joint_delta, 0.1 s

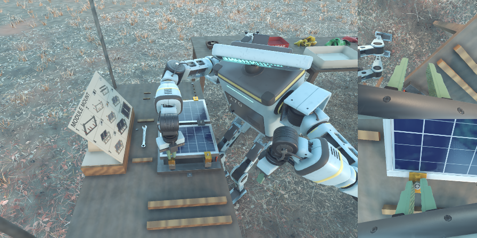R joints 132 2 -107 65 109 -81 162, 578 12 928, 0 1 -100, -98 22 0, 12. L joints 97 72 -47 132 100 -110 -31, 365 331 988, 1 0 -100, 100 1 1, 34. Torso joints 379. Base. Camera 840 460 1643, -41 -60 -69, -82 57 0

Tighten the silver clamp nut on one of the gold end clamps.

R502502498505496501503495 L500499500500500499501500 B500500500
